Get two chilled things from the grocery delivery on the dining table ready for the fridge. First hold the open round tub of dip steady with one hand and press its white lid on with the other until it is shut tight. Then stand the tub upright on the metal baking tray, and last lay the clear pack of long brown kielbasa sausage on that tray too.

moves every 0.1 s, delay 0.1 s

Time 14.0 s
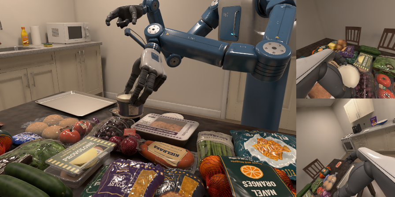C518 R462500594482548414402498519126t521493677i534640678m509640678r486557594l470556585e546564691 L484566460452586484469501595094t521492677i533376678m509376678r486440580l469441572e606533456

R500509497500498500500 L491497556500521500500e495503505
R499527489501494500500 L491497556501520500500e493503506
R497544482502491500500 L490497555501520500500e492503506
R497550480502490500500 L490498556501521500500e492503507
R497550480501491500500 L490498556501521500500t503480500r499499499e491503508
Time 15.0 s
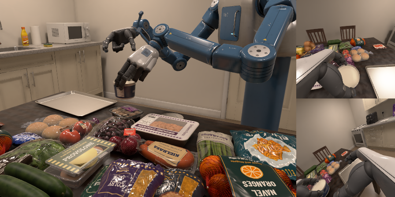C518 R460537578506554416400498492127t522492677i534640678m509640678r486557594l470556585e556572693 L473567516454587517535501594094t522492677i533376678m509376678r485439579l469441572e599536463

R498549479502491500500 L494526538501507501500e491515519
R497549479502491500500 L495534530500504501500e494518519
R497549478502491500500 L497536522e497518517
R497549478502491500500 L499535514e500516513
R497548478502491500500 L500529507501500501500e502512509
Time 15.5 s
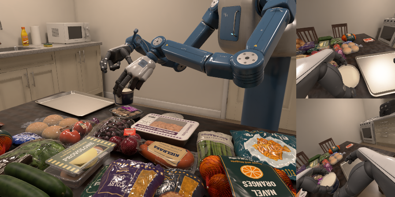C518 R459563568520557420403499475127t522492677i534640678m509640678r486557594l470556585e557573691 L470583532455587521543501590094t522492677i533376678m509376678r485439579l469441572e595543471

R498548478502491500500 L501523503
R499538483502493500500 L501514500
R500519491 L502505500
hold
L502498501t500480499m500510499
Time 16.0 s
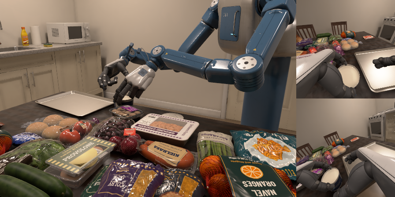C518 R458581560530558425407500463127t522492677i534640678m509640678r486557594l470556585e554572685 L470592533455587522544500590094t522492677i533376678m509376678r485439579l469441572e596547473

R501499501
hold
hold
R501498500
hold
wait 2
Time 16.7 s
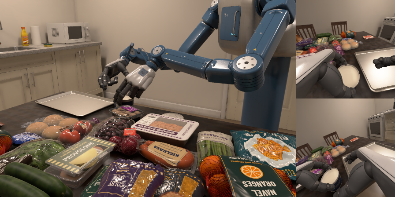C518 R458581560529559425407500464127t522492677i534640678m509640678r486557594l470556585e554572685 L470592533455587522543500590095t522492677i533376678m509376678r485439579l469441572e596547473

L501499500t500490500i500505500m500505499
Lt501500500i500500501m500501500
Lt500501500i500499500m500499500
Li500499500
Lt499500500m500499500
Lt500501500i500499500m500498500
Lt500504500i500495500m500494500r500500501l500500501
Lt500509500i500492500m500491500r500501502l500501502
L501499501t500507500i500492500m500492500r500503509l501503507
Lr500502506l502504507
Ll501502508
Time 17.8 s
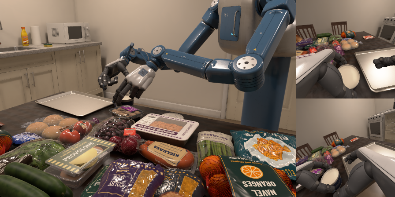C518 R458581560529559425407500464127t522492677i534640678m509640678r486557594l470556585e554572685 L470592533455587522543500590114t521502677i533367678m509366678r485441582l468442574e596547473

Lr501502505
Ll500499504e500505505
Lr500502504l501500503e505515511
Lr500500503e509524517
Le510527521
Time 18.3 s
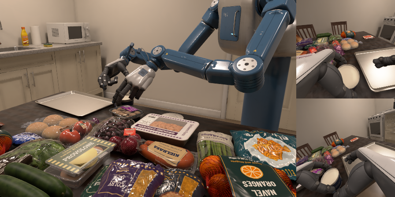C518 R458581560529559425407500464127t522492677i534640678m509640678r486557594l470556585e554572685 L470592534455587522544500590116t521502677i533365678m509365678r486444591l469444583e597549475

Lr500499502e510527523
Le510527524
L500499500e510526526
Le509525527
L501498500e509524529
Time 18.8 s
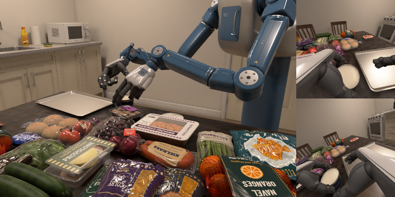C518 R458581560529559425407500464127t522492677i534640678m509640678r486557594l470556585e554572685 L470592534456587522544500590116t521502677i533365678m509365678r486443594l470444584e603563485

Le509524530
L501499500e508523532
Le507521533
Le507520535
Le507518536
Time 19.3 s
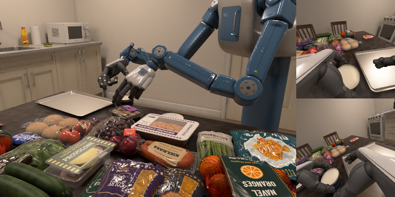C518 R458581560529559425407500464127t522492677i534640678m509640678r486557594l470556585e554572685 L470592534456587522544499590116t522502677i533365678m509365678r486443594l470444584e608574499

L501499500e506517537
L502495500499499501500e503512531
L505480499499498501500e494500506
L509465497499496501500e488491490
L519465491500493500500e493493489
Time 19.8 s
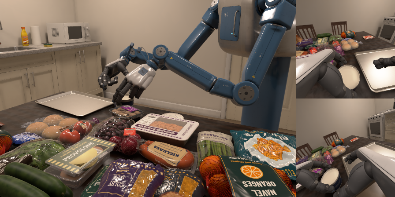C518 R458581560529559425407500464127t522492677i534640678m509640678r486557594l470556585e554572685 L471590534455587522544500590116t521502677i533365678m509365678r486443594l470444584e611581512

L529474489500490500500e503500497
L540486484500487500500
L547492481500484499500e522513509
L552498478500483499500e526515512
L553500478500482499500e526513509
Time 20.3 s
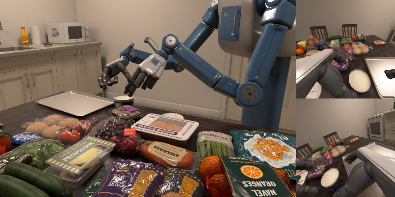C518 R458581560529559425407500464127t522492677i534640678m509640678r486557594l470556585e554572685 L486578526451586513526501597116t522502677i533365678m509365678r486443594l470444584e616582511

L553501478500481499500e526510504
R502501497 L553500477500481499500
R507510486 L552501478499482499500
R512521474 L550503479499482499500e526512521
R514525467 L544509481499484498500e525512524
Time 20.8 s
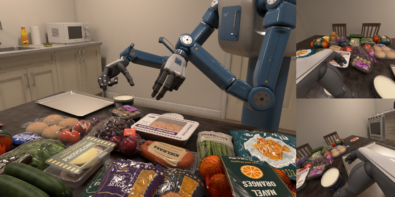C518 R459582558529559425407500464127t522492677i534640678m509640678r486557594l470556585e555573683 L512578515449586498495500600116t522502677i533365678m509365678r486443594l470444584e631588514

R514523468 L536516485500487498500e525509517
R512517471 L524526489499491499500e524505506
R512514472 L515530494499494499500e522504504
R512510472e499501486 L507522497
R511509475e495497493
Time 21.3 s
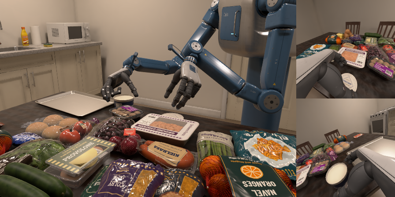C518 R465593543530559425407500463127t522492677i534640678m509640678r486557594l470556585e558576673 L527588507451586488477501597116t522502677i533365678m509365678r486443594l470444584e645592521

R507504485e494496498
hold
L501499501
hold
L501499501
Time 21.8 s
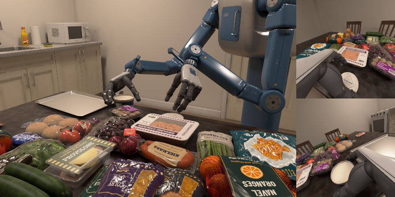C518 R468595536529559425407500464127t522492677i534640678m509640678r486557594l470556585e557576672 L528590507452587487476501597116t522502677i533365678m509365678r486443594l470444584e646592521

hold
hold
hold
L500500500
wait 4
Lt500502500i498497500m500510499
Lt500506500i495493500m498543485
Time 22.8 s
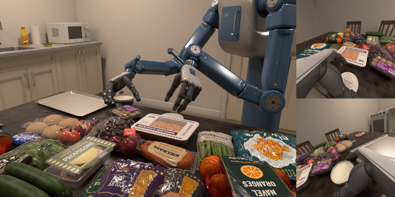C518 R468595536529559425407500464127t522492677i534640678m509640678r486557594l470556585e557576672 L528590507452587487476501597116t522502677i533365678m509365678r486443594l470444584e646593521

Lt500510499i491492499m499562459
Lt500511499i491492499m500558441
Li493494498m504531449
Lm503510471
Lm500502487
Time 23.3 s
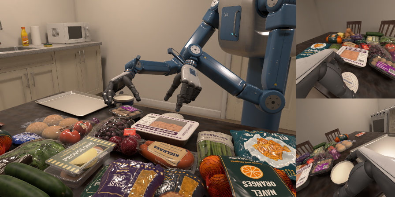C518 R468595536529559425407500464127t522492677i534640678m509640678r486557594l470556585e557576672 L528590507452587487476501597099t521515675i523353677m509436620r486443594l470444584e646593521

Lm500500493
hold
hold
hold
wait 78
L501509501t500495501i500505501
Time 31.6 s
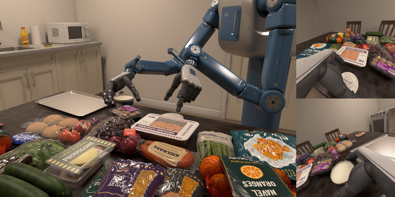C518 R468595536529559425407500464127t522492677i534640678m509640678r486557594l470556585e557576672 L528590507452587487476501597099t521515675i521352676m509438605r486443594l470444584e646593521

L502520502t500491501i500511502
L502526502t500491501
R501499500 L502523502t500497501i500504501e511501501
L501518501t500493501i500507501m500500498r500499499l500500499e507500499
L501514501t500498500i500501500m500501500r500499500l501500500e506500500
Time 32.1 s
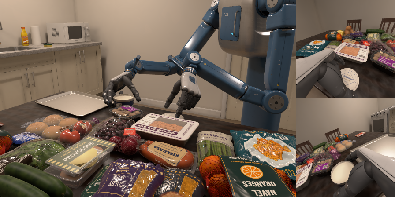C518 R468595536529559425407500464127t522492677i534640678m509640678r486557594l470556585e557576672 L528600507452587487476501597086t522507677i521362678m509438605r486443594l470444584e651593523

L501511501m500500501e504500501
L501509501i500496499m500500501r500500501l500500501
Li500498500
hold
L501499501
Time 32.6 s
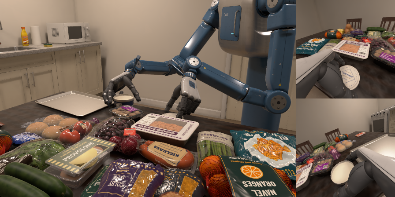C518 R468596536529559425407500464127t522492677i534640678m509640678r486557594l470556585e557575672 L528605507452587487476501597083t522504677i521362678m509438605r486443594l469444585e654593523

hold
hold
L501500500
L500502500
hold
Lt499500500
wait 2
R501503501t500501500i500498500m500499500 L501499501500500500500
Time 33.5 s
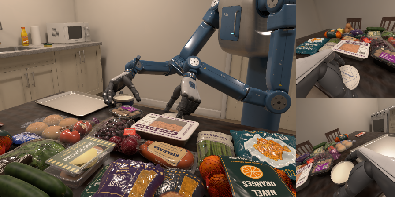C518 R468596536529559425407500464127t522492677i534640678m509640678r486557594l470556585e557575672 L528605507451587488476500597083t522505677i521362678m509438605r486443594l469444585e654593523

R501506501t500505500i500495500m500495500 L501497501
Rt500508500i500492500m500492500 L501496500
Rt500510500i500490500m500490500
Rt500510500i500490500m500489500
R501499500t500511500i500489500m500489500
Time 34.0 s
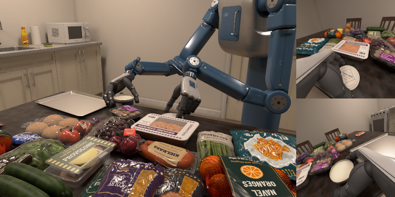C518 R468597536529559425407500464107t522502677i534630678m509631678r486557594l470556585e557576672 L528605507452587488476500597083t521505677i521362678m509438605r486443594l469444585e654593523

Rt500510500i501500500m500489500
Rt500510500i500502500m500495500
Rt500498500i500499500m499500500
Rt500506500i499493500m500496499r500500498l501500498
Rt500515500i499488500m500491499r500500496l501500496
Rt501523499i499488500m500488498r500500496
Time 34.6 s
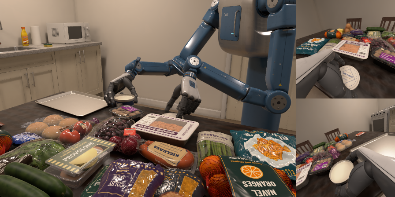C518 R468598536529559425407500464093t522509677i534624678m509622678r486557593l470556584e557576672 L528605507452587488476500597083t521505677i521362678m509438605r486443594l469444585e654593523

Rr500500496l501501496
Rt501523498i499488500m500488498r500500496l501501496
Rr500500496
R501498502r499501496l500501497
Rr499501496l500501497
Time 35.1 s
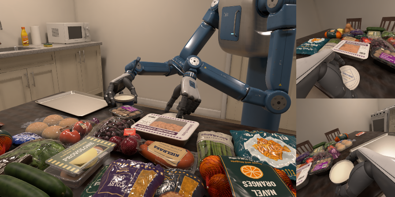C518 R468598536529559425407500464090t522511677i534623678m509621678r487557586l470557578e557576672 L528605507452587488476500597083t521505677i521362678m509438605r486443594l469444585e654593523

hold
Rr500501496l500501497
hold
hold
Rr500502498l500501498 Lt500496500i500502500
Lt500495500i500504500
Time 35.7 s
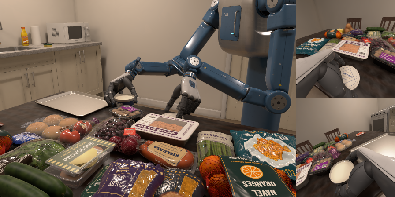C518 R468598536529559425407500464090t521511677i534623678m509621678r486559580l469559573e557576672 L528605507452587488476500597081t521503677i521364678m509438605r486443594l469444585e654593523

Lt500496500
Rr499502499 Lt500497500i500502500
Lt500490501i500509501m500500497r500500497l501500497
Lt500499500i499500500m500500501r499500500l501500500
Lt500502500i500499500m500500501
Lt500505499i500497499r500500502
L501501501
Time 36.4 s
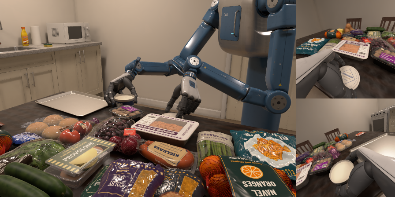C518 R468598536529559425407500464090t521511677i534623678m509621678r486561579l469559572e557576672 L528605507452587488476500597074t521498677i521367679m509438606r486443594l470444585e654593523

L501502501t500501500
L501503501
hold
hold
L500501500
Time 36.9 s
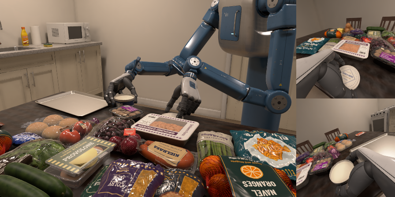C518 R468598536529559425407500464090t521511677i534623678m509621678r486561579l469559572e557576672 L528605508451587488476499597077t522500677i521366678m509438606r486443594l470444585e654593523

hold
Lt499498500i500503500
Lt499495500i500506500
Li500506500
Lt500494500i500506500
Lt500497500i500503500m500500499r500500499
Lm500500498r500500498l500500499
L501500500t499498501m500500497l500500498
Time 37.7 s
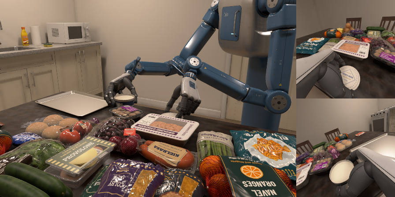C518 R468598536529559425407500464090t521511677i533623678m509621678r486561579l469559572e557576672 L528605508451587488476500597074t522499676i522371678m509438605r486443594l470444585e654593523

Li500502501r500500498
L501499500
hold
L501499500
hold
L501496500
L501486501
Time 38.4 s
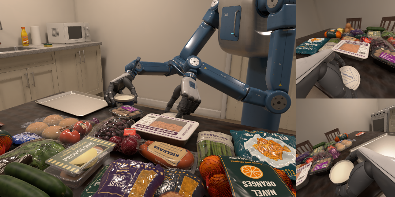C518 R468598536529559425407500464090t521511677i533623678m509621678r486561579l469559572e557576672 L528605507451587488476500597074t522500677i522371678m509438603r486443592l470444583e654593523

Rt503523499m499488499 L501473501e486499496
L500459501e478498494
L500453500500501500500e473497494
L497454502500503500500e472496494
L493460504500506500500e474495492
